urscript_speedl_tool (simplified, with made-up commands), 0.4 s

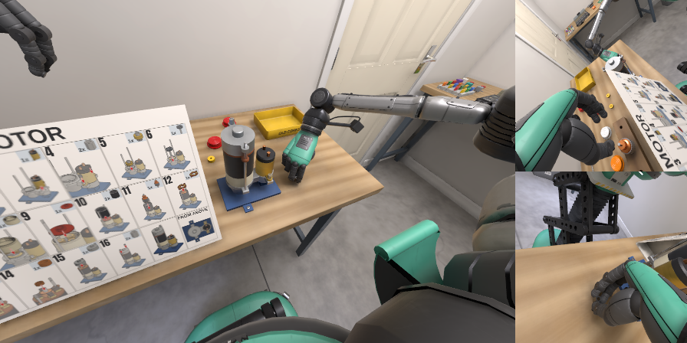R 146 403 346, 0 100 0, -52 0 -85, 3, tips 15 38 124, 25 57 126, 6 54 125, -10 42 60, -22 40 55. L -320 93 254, -1 100 0, -92 0 -40, 36, tips 15 -21 124, 24 -73 125, 6 -72 125, -10 -40 66, -22 -39 59. Base. Camera 419, 4 75 66, 100 -5 0

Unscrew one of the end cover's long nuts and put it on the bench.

right: speedl(in_tool([0.000, -0.001, -0.085, 0.00, 0.00, 0.00]), a=5)
right: rq_move(209)
right: set_thumb([0.000, -0.015, 0.000])
right: set_index([-0.001, 0.019, -0.002])
right: set_middle([0.000, 0.019, 0.000])
right: set_ring([0.000, 0.000, 0.005])
right: set_little([0.002, -0.001, 0.005])
left: speedl(in_tool([0.000, 0.000, 0.000, 0.00, 0.00, 0.00]), a=5)
left: rq_move(157)
left: set_thumb([0.000, 0.000, 0.000])
left: set_index([0.000, 0.000, 0.000])
left: set_middle([0.000, 0.000, 0.000])
left: set_ring([0.000, 0.000, 0.000])
left: set_little([0.000, 0.000, 0.000])
set_base([0.000, 0.000, 0.000])
